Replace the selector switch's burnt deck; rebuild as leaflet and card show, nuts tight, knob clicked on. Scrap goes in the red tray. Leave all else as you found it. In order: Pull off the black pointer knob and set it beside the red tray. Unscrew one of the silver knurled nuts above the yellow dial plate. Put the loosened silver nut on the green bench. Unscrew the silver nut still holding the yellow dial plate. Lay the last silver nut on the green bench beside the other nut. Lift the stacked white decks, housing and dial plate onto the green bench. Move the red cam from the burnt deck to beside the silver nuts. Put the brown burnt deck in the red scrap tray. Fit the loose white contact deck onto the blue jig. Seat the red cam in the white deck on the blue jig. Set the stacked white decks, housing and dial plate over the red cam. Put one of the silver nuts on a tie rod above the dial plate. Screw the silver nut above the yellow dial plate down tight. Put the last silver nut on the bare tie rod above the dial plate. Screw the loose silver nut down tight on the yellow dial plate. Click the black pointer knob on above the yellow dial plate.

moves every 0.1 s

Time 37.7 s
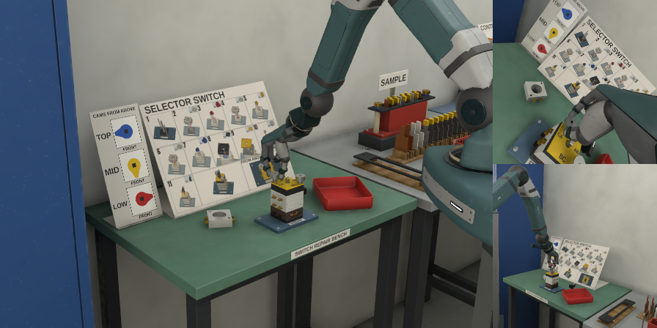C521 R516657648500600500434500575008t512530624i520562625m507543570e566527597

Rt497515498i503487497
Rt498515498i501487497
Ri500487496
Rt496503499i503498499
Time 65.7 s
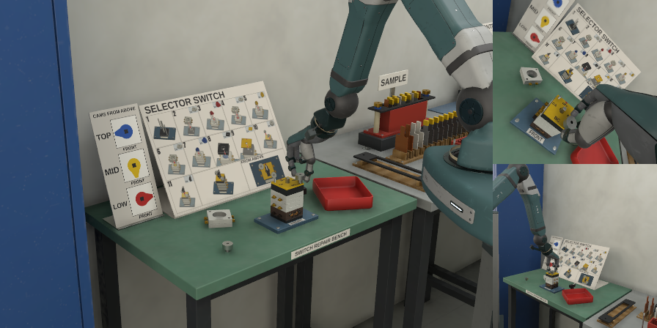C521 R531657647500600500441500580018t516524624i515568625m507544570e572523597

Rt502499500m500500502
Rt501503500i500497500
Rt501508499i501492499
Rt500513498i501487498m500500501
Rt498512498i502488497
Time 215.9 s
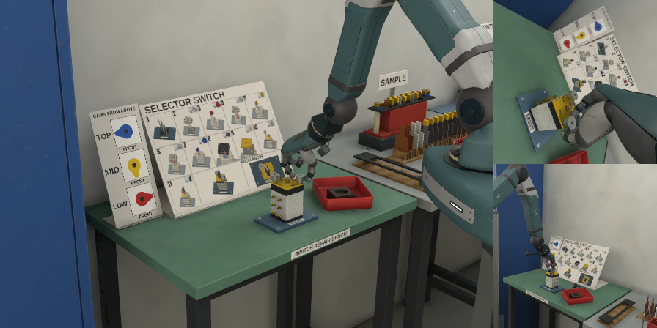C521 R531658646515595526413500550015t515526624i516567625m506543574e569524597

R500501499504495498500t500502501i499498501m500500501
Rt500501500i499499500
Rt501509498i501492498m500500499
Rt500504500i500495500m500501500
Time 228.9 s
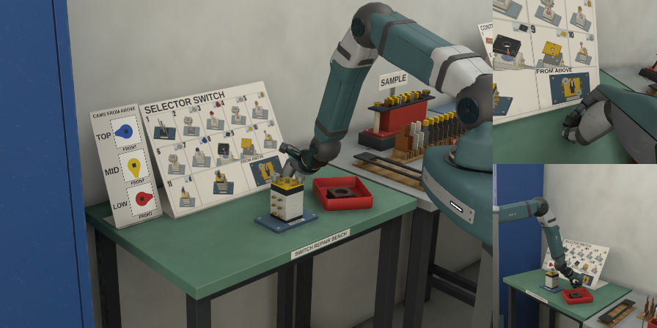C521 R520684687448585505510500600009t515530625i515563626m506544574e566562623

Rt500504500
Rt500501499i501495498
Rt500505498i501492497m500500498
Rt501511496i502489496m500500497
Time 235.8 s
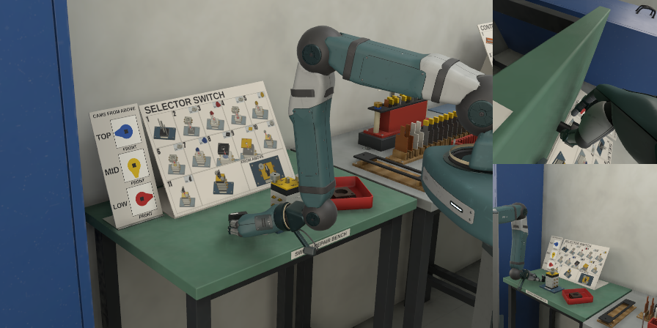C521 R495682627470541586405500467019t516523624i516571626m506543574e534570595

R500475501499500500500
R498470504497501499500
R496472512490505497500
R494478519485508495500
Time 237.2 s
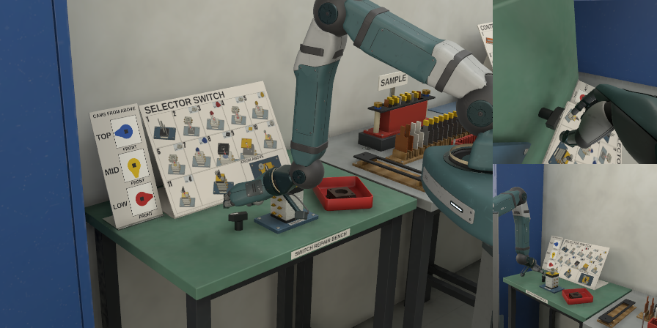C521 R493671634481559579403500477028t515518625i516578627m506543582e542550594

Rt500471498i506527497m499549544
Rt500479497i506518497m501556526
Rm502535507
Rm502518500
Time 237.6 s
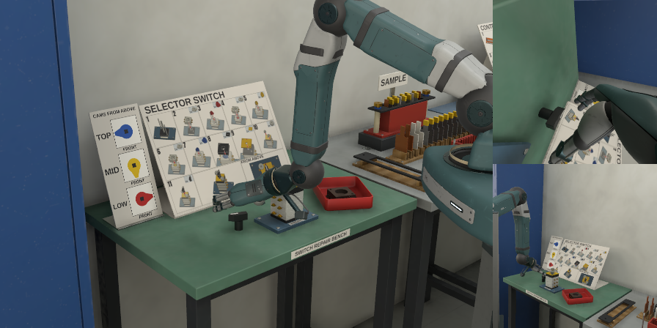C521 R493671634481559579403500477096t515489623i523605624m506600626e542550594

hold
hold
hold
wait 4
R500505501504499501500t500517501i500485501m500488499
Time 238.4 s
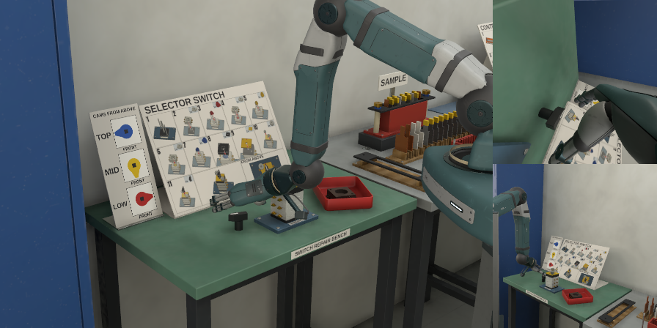C521 R493671634481559579403500477096t515488623i523606624m507606626e542550594

R499510501507497502500
R499514501507497502500t500514501i500488500m500488500
R500514500506498501500m500488501
R501513500t500505500i500495500m500495500
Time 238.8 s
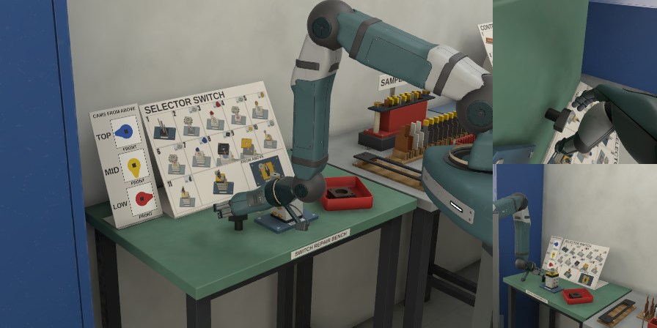C521 R493676635478551583403500474070t515505625i523590625m507590625e539558596

R500511500t500510500i500489500m500491500
Rt500511500i500488500m500488500
R500502499t500511500i500488500m500488500
Rt500509500i500495500m500490500
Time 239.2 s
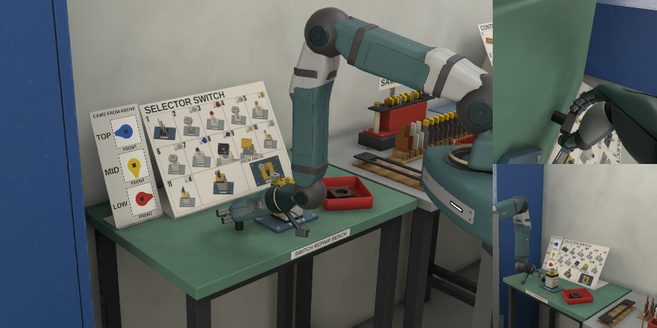C521 R493679635477550584404500474046t515516625i523577625m507577625e538561596

Rt500497500i501500500
Rt501500500i500498500m500500499
Rt501503499i500496499m500500499
R499500501495502500500
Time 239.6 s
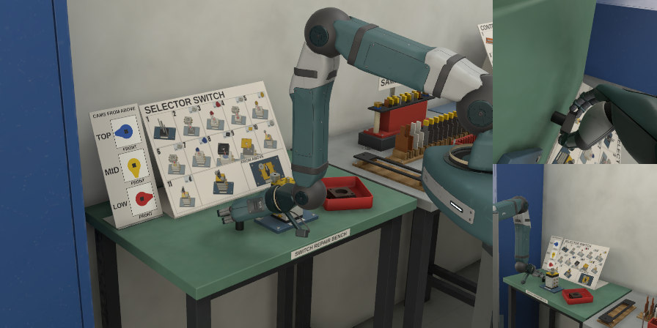C521 R493679634477550583404500474044t515516625i524576625m507573625e538561596

R499499501490504498500t500506499i500496500m500498500
R499498502484507496500
R498498502478510496500t501505500
R498497503475514496500i499495499m500499500
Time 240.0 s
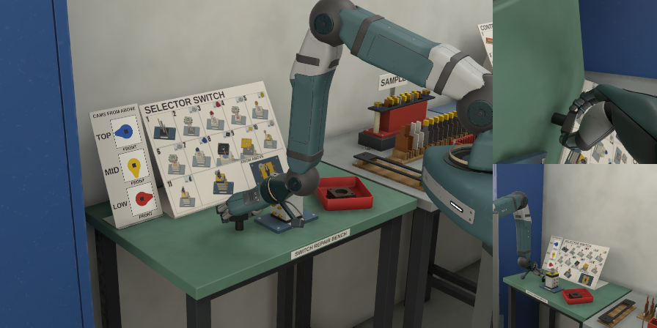C521 R493679635487568572401499483041t514518624i524576626m507572625e541554596

R498497503474516497500
R498498503475518498500t501505499i500495499m500499500
R497498504476520500500t501504499i500497500m500498500
R498497504478522502500t500501501i500500501m500501501
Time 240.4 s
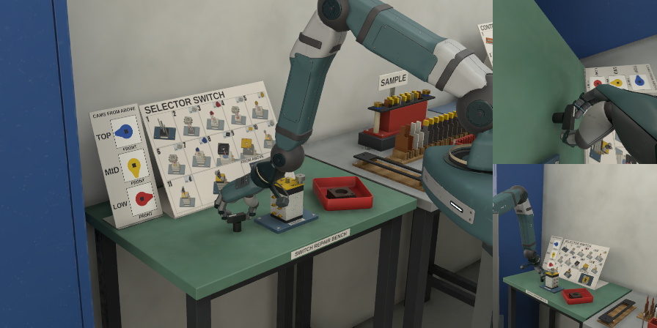C521 R493679635504590543401499510032t515523624i524571625m507570625e544547595

R499498504479523504500t500502500m500499500
R500499504481524505500t500499500m500501500
R500499503485520505500t500499500m500501500
hold
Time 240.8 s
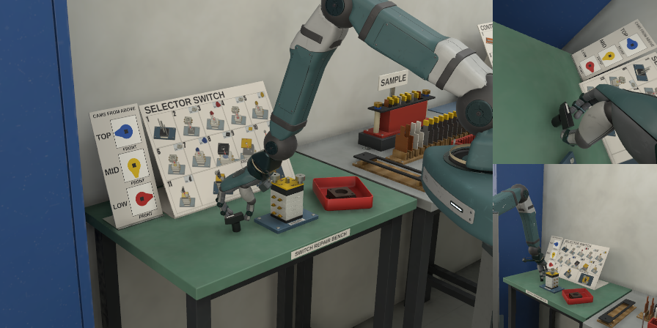C521 R493679636507599515409500542033t515523624i523572626m507571625e546546597

R500500500498503501500
hold
hold
Rt500492500i500508500m500508500
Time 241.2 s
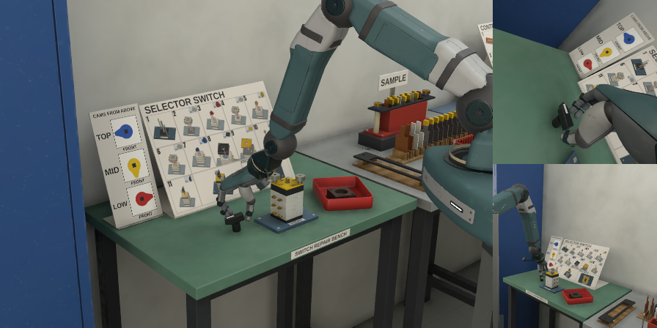C521 R493679636506599513411500545034t515522624i523572626m507571625e546546597

Rt500487500i500513500m500513500
hold
hold
hold
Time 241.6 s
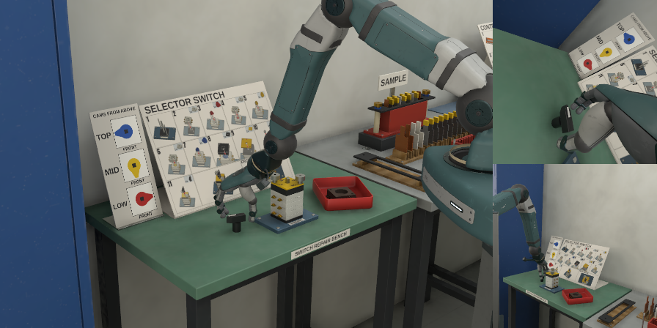C521 R493679636506599513410500545059t515510624i523584626m507584625e546546597

hold
R500497500
R500489500499501500500
R500483499498503501500
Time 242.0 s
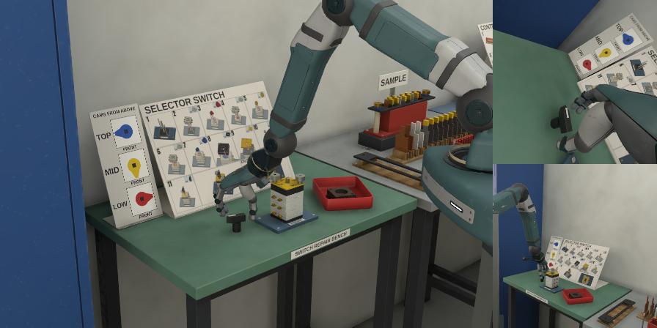C521 R492677636506599513411500545060t515509624i523584626m507584625e547545596

R500485497494509503500
R499490496491513505500
R499493497492513505500
R499495497494510504500
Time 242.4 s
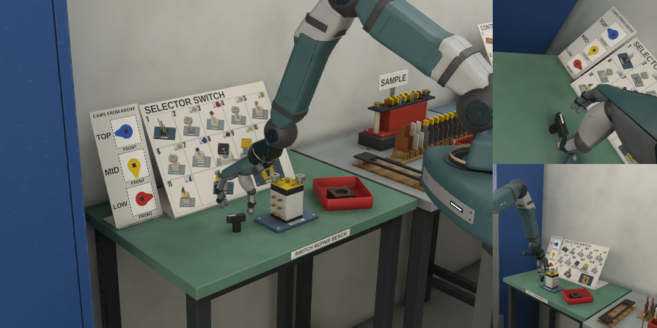C521 R492672634501600502419500558060t515509624i523584626m507584625e549541595

R500498498496505502500
hold
R500500500500500500500
hold
hold
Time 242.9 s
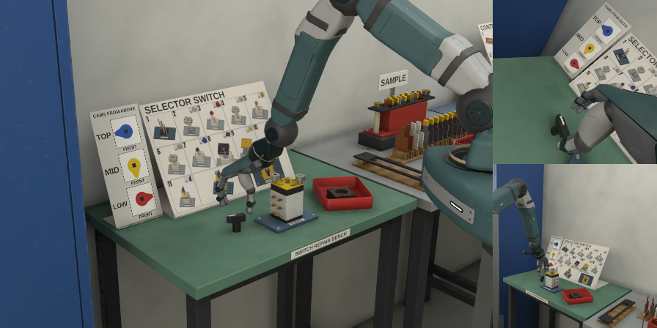C521 R492671633499600499422500562060t515509624i523584626m507584625e549540595

Rt500497501i499504501m499492498
Rt500490501i496512501m498478487
Rt500483500i494517499m499463466
Rt500483498i493515497m500470459
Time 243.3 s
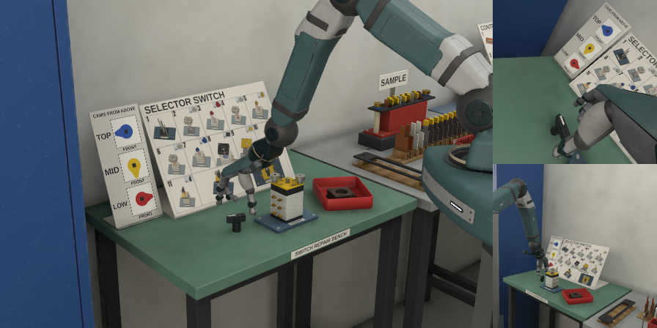C521 R492671633499600499421500562065t515496625i519600626m505552601e549540595

Rm501484470
Rm501496486
Rm501498493
Rm500500495
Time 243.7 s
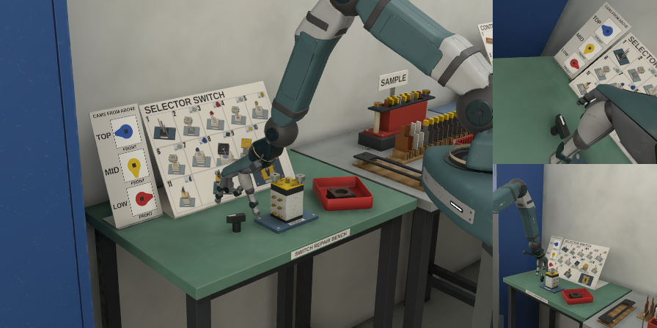C521 R492671633499600499421500562070t515488623i515605624m506543577e549540595

R500501500t500507501i500492501
R500504500499502501500t500511501i500489501m500501498
R500507500499503501500t500514501i500486501
R501508500499502501500t500512500i500487500
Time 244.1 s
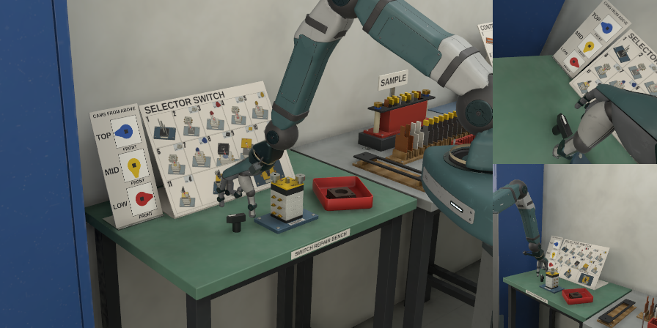C521 R492673633498600498423500564051t515501625i515591625m506544574e548541595

R501507500499502501500t500511500i500487500
Rt500512500i500488500
R500503500t500512500i500488500
R500507500t500510500i500495500
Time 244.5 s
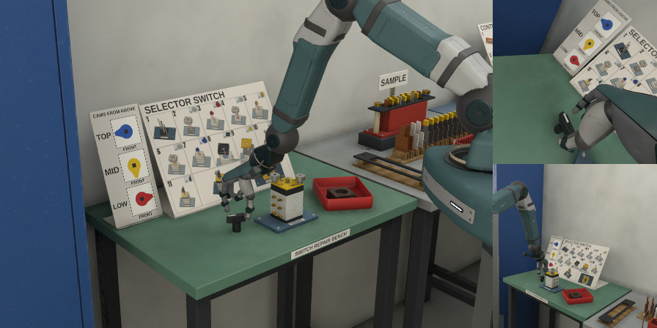C521 R492675633497600497424500565029t515516625i515576625m506544574e548543596

R500512500t500508500i500495500
R500514500t500500499i500496500
R500515500t500499500i500499500
R500514500t500501500i500498500
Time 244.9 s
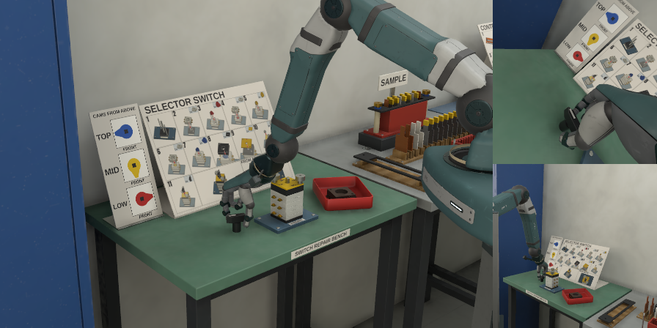C521 R492681633497600497424500565025t515518624i515573625m506544574e546547597

R500511500t500501500i500499500
R500506500t500502500i500497500
Rt500505499i500494499m500500498
Ri500495499m500500497
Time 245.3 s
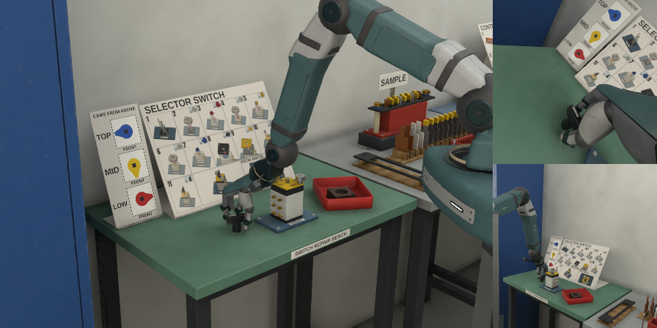C521 R492683633497600497424500565019t515522624i515568625m506544572e545550598

Rt500505499i500496499m500500497
Ri500497500m500500497
R500500500t500502500m500500497
Rt500502500i500498500m500500497
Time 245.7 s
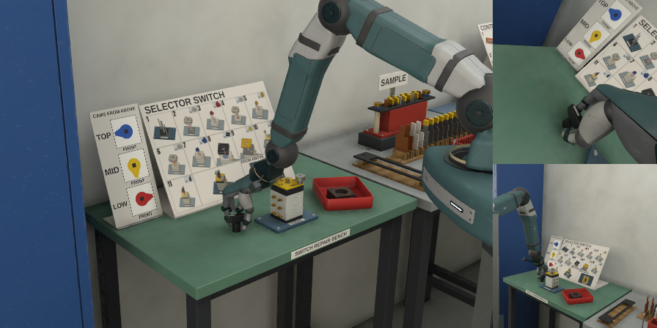C521 R492684633497600497424500565013t515526623i516565625m506544568e545550598

Rt500503500i500498499
Rt500504501i500498501m500500507
Rt500509501
Ri500498501
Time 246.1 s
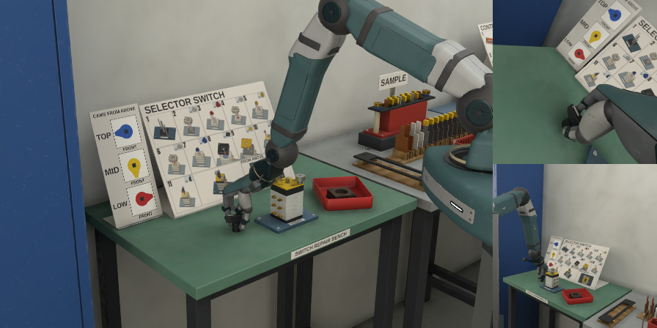C521 R492683633497600497424500565008t515531625i516564626m507543572e545550598

Rt500499500i500499500
Rt500502498i500494498m500500501
Rt500503498i500493498m500500498
Rt500505499i501493498m500500497
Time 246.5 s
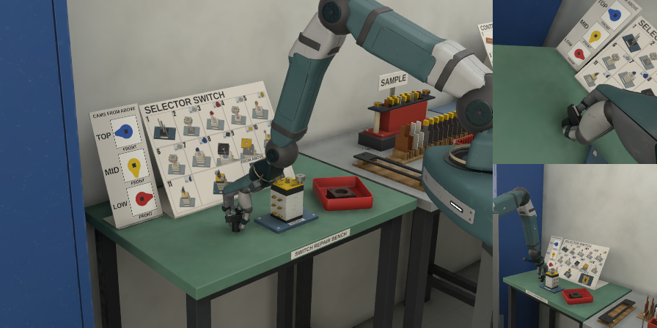C521 R492684633497600497424500565007t515530624i515563625m507543571e545550598

R498499497m500500497
R494496494500498500500m500500497
R488495490500497500500t501506499m500500497
R483497487500496500500
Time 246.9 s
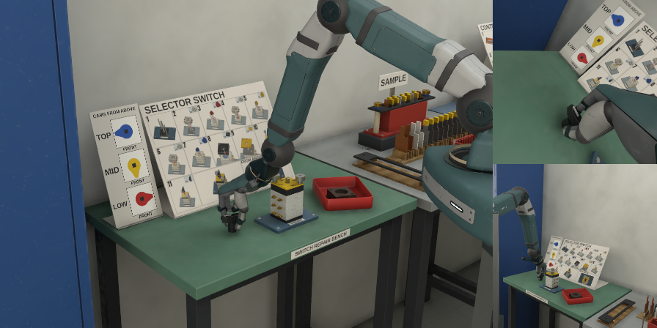C521 R488682630497600497422500563007t515530625i516562625m507544567e544549597

R486501489500497500500
R491505493500498500500
R496504496
R499502498
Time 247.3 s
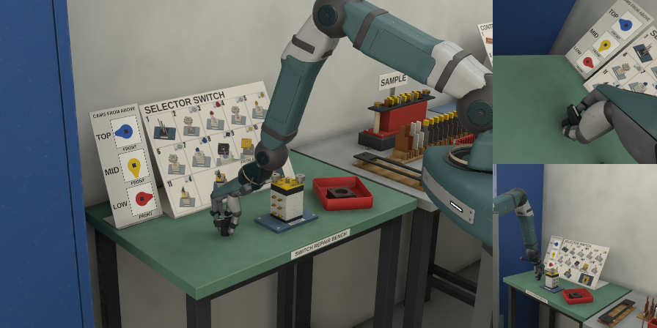C521 R485684628498600497420500560007t515530625i516562625m507544567e542551595

hold
hold
R500501501498504502500
R501502501495509504500
R502502501493514507500
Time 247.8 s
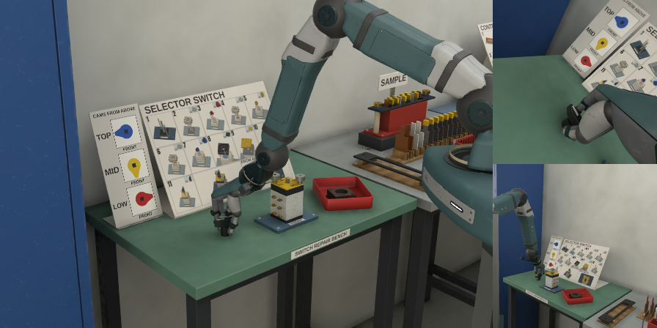C521 R485684628494600494424500565007t515530625i516562625m507544567e542551595

R502502501491516508500
R502503501491517509500
R503503501492516510500
R503503501492516511500
